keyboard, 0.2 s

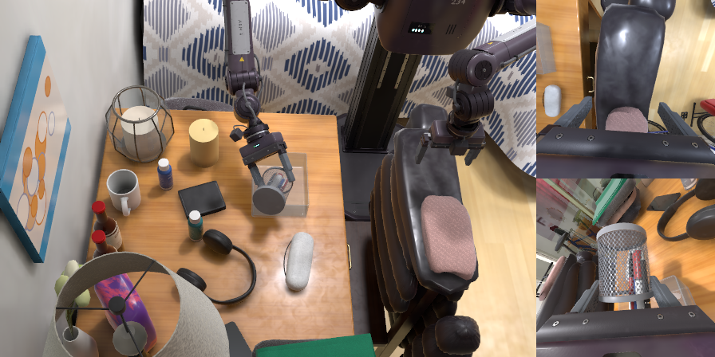R 106 1343 840, 39 41 -83, -76 65 -4, 78. L 492 1192 830, 0 100 0, 100 0 1, 110. Camera 1478, 5 84 54, 100 -6 0

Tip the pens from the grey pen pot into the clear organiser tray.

R> d1 w4 k5 j2 x10
